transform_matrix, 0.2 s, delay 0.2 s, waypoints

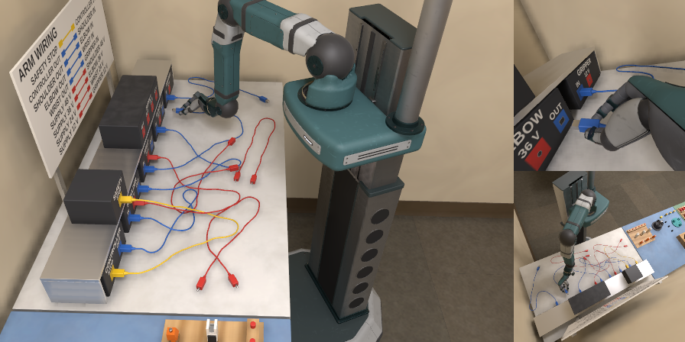R 318 -547 844, 75 -36 -56, -44 -90 0, 2, tips 15 34 124, 16 59 125, 7 44 65. Base. Camera 600 879 1814, -28 -69 -66, -93 37 1
matrix: 0.502 -0.438 0.746 0.318 -0.244 -0.899 -0.363 -0.547 0.830 0.000 -0.558 0.844; gripper: 0.002; thumb: 0.015 0.034 0.124; index: 0.016 0.059 0.125; middle: 0.007 0.044 0.065
base: 0.000 0.000 0.000

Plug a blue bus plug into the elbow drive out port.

matrix: 0.502 -0.437 0.746 0.320 -0.244 -0.899 -0.363 -0.543 0.830 0.000 -0.558 0.850; gripper: 0.000; thumb: 0.019 0.065 0.110; index: 0.021 0.029 0.110; middle: 0.007 0.045 0.063
